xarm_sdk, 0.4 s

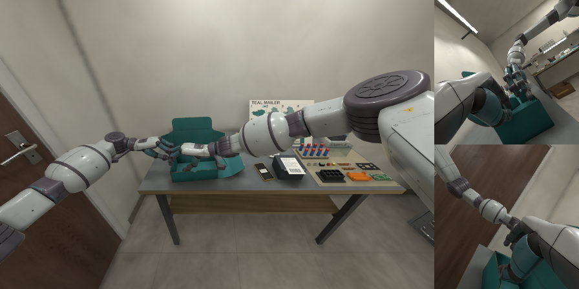R 740 178 98, 4 62 -78, 7 78 62, 50, tips 21 22 153, 30 92 155, 6 93 155. L 803 235 96, 5 -68 -74, -6 73 -68, 1, tips 21 -48 153, 30 -70 154, 6 -69 154. Base. Head 0 34. Camera 239 0 558, 82 0 -57, 0 -100 0
right.set_servo_cartesian([740.3, 177.7, 98.0, 141.6, -0.8, 175.2])
right.set_gripper_position(358)
right.move_thumb(21.0, 22.3, 153.2)
right.move_index(30.0, 92.4, 155.0)
right.move_middle(5.9, 93.1, 154.7)
left.set_servo_cartesian([803.4, 234.7, 96.3, -137.3, -0.2, -175.2])
left.set_gripper_position(9)
left.move_thumb(21.5, -47.7, 152.7)
left.move_index(29.8, -69.8, 154.3)
left.move_middle(5.9, -68.9, 153.8)
base.move(0.0, 0.0, 0.0)
head.move(-0.1, 34.4)

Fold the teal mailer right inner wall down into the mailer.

right.set_servo_cartesian([743.1, 164.7, 103.7, 141.9, -0.8, 176.7])
right.set_gripper_position(351)
right.move_thumb(21.0, 23.3, 153.2)
right.move_index(30.4, 92.2, 154.6)
right.move_middle(6.3, 93.0, 154.8)
left.set_servo_cartesian([802.5, 234.1, 95.4, -138.6, -0.3, -173.9])
left.set_gripper_position(66)
left.move_thumb(21.4, -42.1, 153.2)
left.move_index(29.8, -73.8, 154.3)
left.move_middle(5.9, -74.3, 154.3)
base.move(0.1, 0.0, 0.0)
head.move(-0.2, 34.5)
